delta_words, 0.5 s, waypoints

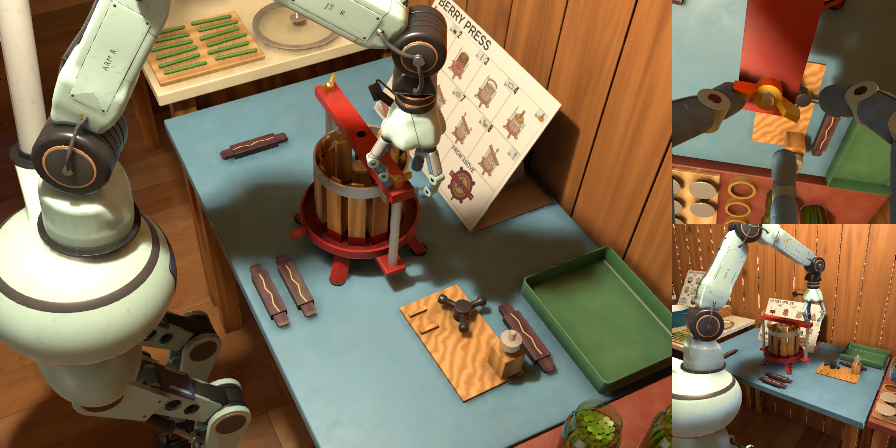R 108 860 896, 1 100 0, 99 -1 12, 52, tips 0 -35 147, 28 17 146, -29 17 147. Base. Camera 1136, -1 73 68, 100 1 0

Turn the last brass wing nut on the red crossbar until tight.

R left 10 near 10 cw 53t500501501i500500500m500500500 B500500500
